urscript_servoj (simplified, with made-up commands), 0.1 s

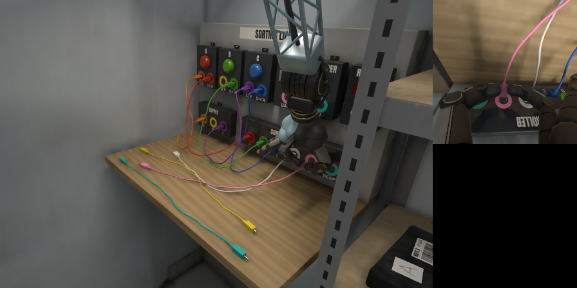R joints 30 67 27 84 -39 18 -82, 886 -139 77, 34 10 -93, -11 99 7, 10, tips 0 -19 157, 30 126 156, 0 14 160, -30 125 157. Torso joints 738. Camera 255 -535 447, 57 71 -40, 79 -62 3
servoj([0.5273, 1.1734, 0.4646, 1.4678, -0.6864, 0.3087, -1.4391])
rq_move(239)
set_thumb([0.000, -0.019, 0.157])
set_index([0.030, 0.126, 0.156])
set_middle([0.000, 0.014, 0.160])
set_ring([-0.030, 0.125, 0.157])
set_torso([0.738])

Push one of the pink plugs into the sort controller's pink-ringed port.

servoj([0.5267, 1.1771, 0.4682, 1.4598, -0.6938, 0.3062, -1.4318])
rq_move(255)
set_thumb([0.000, 0.000, 0.145])
set_middle([0.000, -0.017, 0.138])
set_ring([-0.030, 0.127, 0.155])
